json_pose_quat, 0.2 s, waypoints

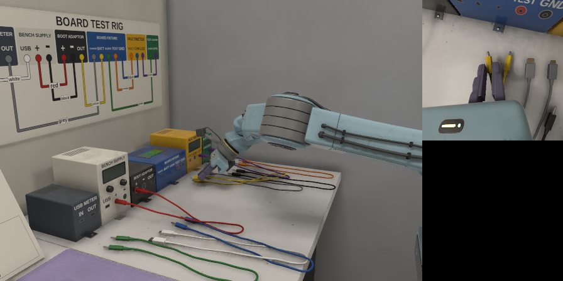R 744 -114 37, 64 31 -71, 43 -90 0, 10. Base. Camera 279 797 393, 42 -88 -24, -90 -43 0
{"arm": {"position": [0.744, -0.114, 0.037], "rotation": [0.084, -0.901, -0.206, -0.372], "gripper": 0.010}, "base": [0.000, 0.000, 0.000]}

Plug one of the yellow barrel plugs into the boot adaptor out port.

{"arm": {"position": [0.746, -0.094, 0.067], "rotation": [0.065, -0.910, -0.159, -0.377], "gripper": 0.000}}
